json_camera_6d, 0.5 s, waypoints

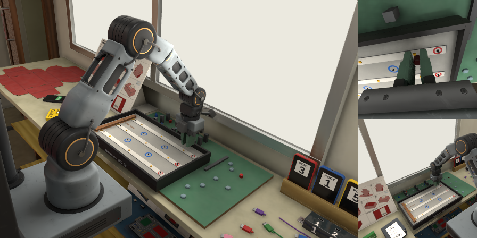R 34 82 1172, -7 88 47, 69 38 -61, 13. Base. Camera 698, 6 -88 -47
{"arm": {"position": [0.034, 0.082, 1.172], "rotation": [0.716, -0.285, 0.637, 0.695, 0.378, -0.612], "gripper": 0.013}, "base": [0.000, 0.000, 0.000]}

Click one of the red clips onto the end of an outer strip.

{"arm": {"position": [0.053, 0.108, 1.145], "rotation": [0.726, -0.282, 0.627, 0.684, 0.384, -0.620], "gripper": 0.000}, "base": [0.001, 0.000, 0.000]}
